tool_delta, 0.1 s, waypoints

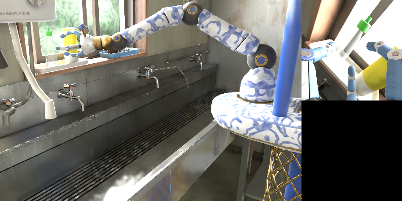R -381 156 1230, -99 9 12, 11 -8 99, 69, tips 0 -43 147, 37 21 147, -37 21 147. Camera 716, 0 31 95, 100 0 0

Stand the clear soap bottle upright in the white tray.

R521477417500499500540t500480500i518510500m483510500
